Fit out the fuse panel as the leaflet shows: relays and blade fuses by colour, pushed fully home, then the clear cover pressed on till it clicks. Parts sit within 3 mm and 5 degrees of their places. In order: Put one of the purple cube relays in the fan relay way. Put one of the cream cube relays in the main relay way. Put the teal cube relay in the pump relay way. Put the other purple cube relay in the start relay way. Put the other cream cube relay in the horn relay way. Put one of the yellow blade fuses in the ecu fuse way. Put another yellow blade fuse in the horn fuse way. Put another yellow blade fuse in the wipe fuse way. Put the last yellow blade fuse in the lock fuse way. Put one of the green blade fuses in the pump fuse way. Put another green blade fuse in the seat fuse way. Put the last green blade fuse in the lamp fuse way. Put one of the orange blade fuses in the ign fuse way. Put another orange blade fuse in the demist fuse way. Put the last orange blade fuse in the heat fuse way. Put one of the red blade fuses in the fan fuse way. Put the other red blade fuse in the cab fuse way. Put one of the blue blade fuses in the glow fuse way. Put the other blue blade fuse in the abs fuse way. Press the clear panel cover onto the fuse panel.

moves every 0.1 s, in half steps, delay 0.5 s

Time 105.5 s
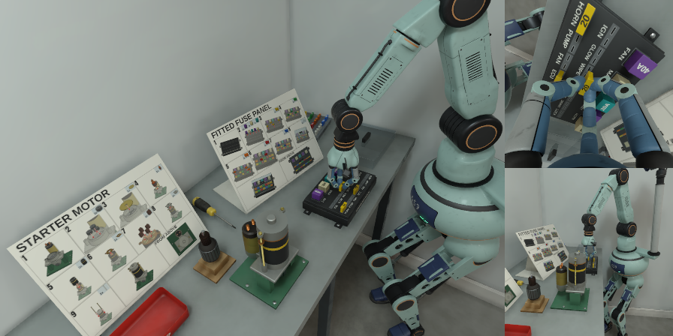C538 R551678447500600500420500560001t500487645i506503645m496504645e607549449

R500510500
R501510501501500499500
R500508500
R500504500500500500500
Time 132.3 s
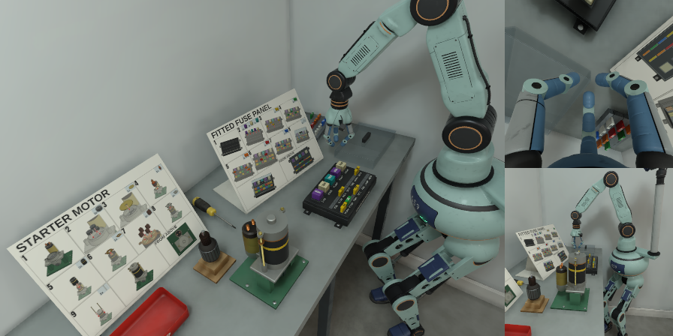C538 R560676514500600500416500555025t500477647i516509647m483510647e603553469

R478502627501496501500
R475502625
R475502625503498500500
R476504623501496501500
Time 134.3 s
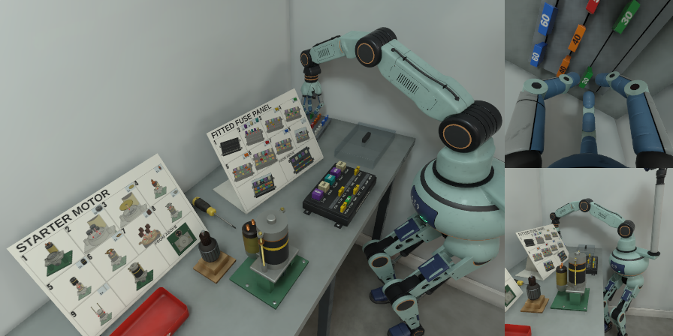C538 R547686589500600500412500548025t500477647i516509647m483510647e589595518

hold
Rt500505500i495497500m505497500
Rt500505500i495497500m505497500
Rt500505500i495497500m505497500
R500498500t500501500i495497500m506497500
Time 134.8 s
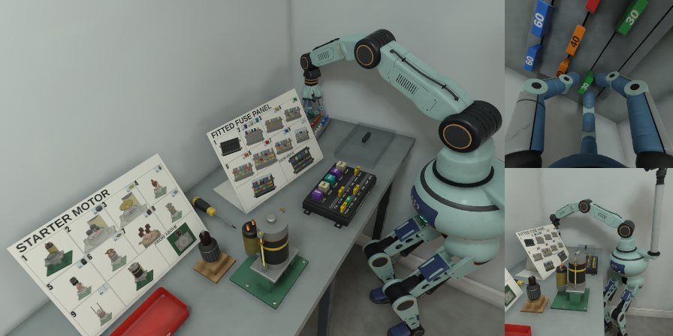C538 R547688589500600500412500548023t500478647i516509647m484509647e589596519

R500484500t500499499i494496499m506496499
R500464497t500503499i497498498m503498498
R501436487t500517492i482489486m518489486
R501418474t500530482i468482470m531482470
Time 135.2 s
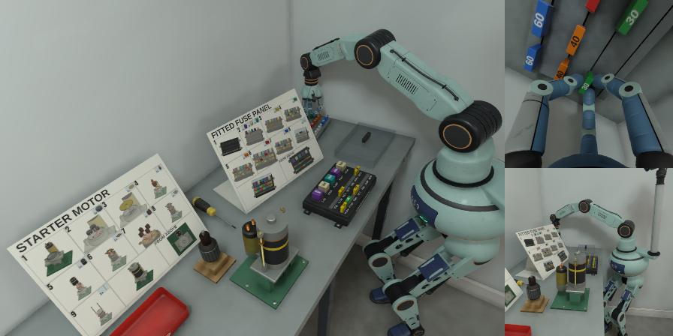C538 R547688589500600500412500548011t500484647i510506648m489506648e589596519

R502428440499502499500t500536473i462478456m538478456
R504452405499504499500t500535474i463478458m537478458
R506468385t500533476
R507476378500504500500m536478459
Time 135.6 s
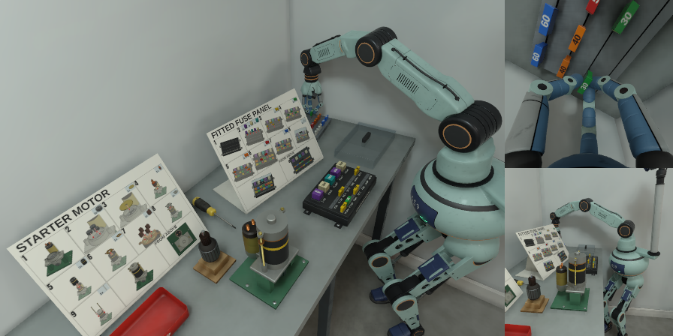C538 R547680588500600500412500548004t500485647i506504646m494504646e590592517

R505482376
R507484375499504499500
R505486376
R505488376499504499500
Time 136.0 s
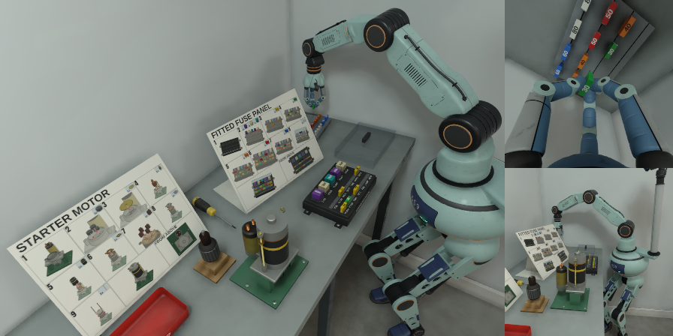C538 R548668569500600500413500550001t500488645i505504645m495504645e592574502

R505492376
R507496375497504500500
R507500375497504500500
R507502375499504499500
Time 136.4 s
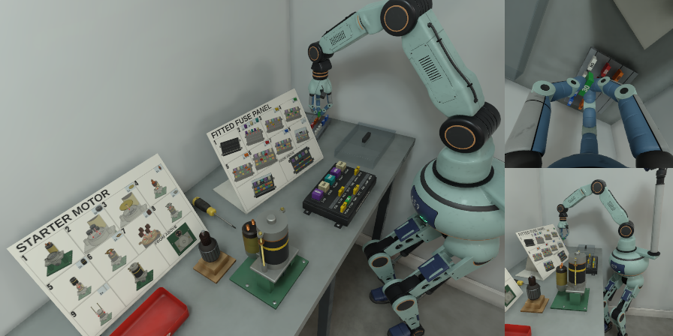C538 R550665542500600501415499552001t500488645i505504645m495504645e597559483

R505506376
R504510375497504500500
R504514378497504500500
R504516378499504499500
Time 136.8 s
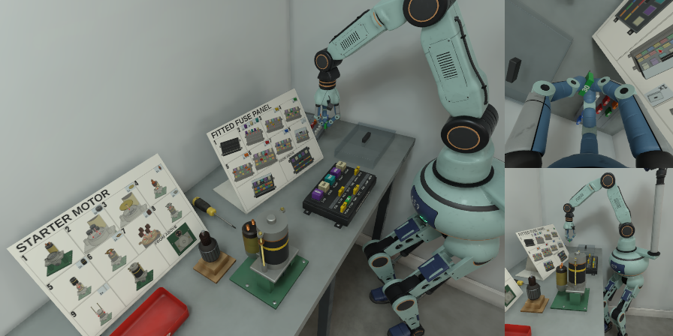C538 R552664515500600501416499555001t500488645i505504645m495504645e605551466

R504518378
R504518378499504501500
R503516388
R503516406497502500500
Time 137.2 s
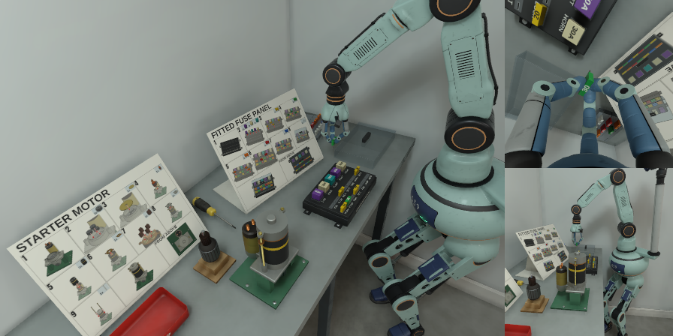C538 R554666487500600501418500557001t500488645i505504645m495504645e612547456

R501522442
R497526473
R498518490
hold
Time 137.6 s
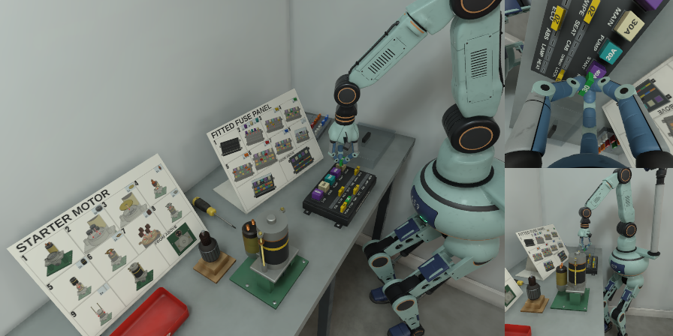C538 R556670462500600501419499559001t500488645i505504645m495504645e616546451

hold
hold
R497514500
R497528500500498503500
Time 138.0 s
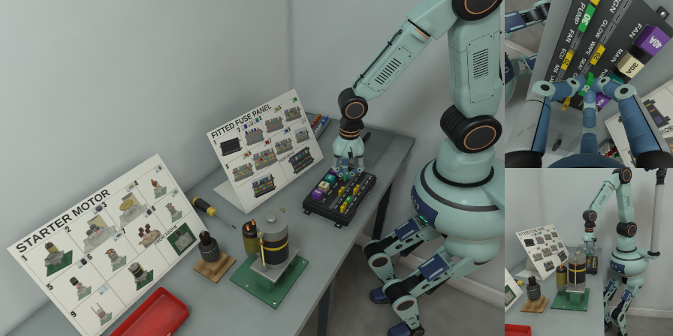C538 R556674453500600500420500560001t500488645i505504645m495504645e614547450

R499530501
R500524500
R500518500
R500512500
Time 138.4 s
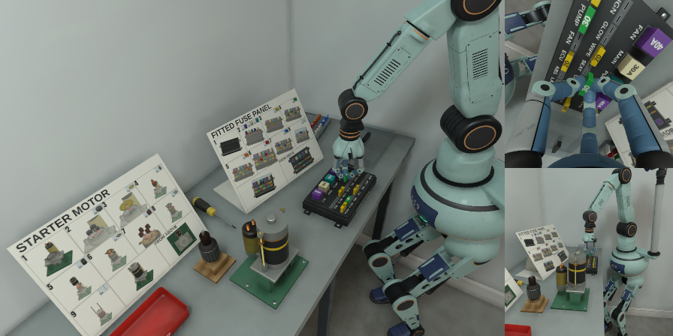C538 R556675453500600500420500560001t500488645i505504645m495504645e612547450

R500506500
hold
hold
R500510500
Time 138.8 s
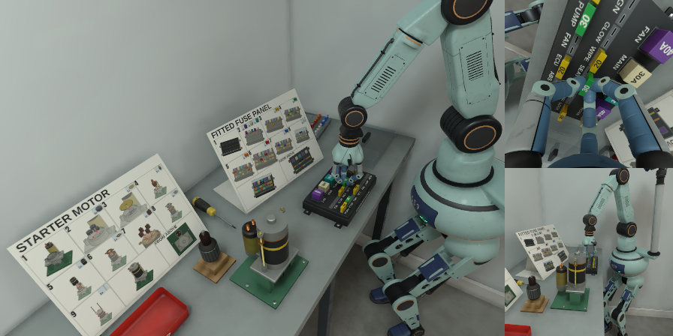C538 R556681453499600500419499559001t500488645i505504645m495504645e608549450

R500520500
R500524500
R500526500
R500528500i464478459
R500526500
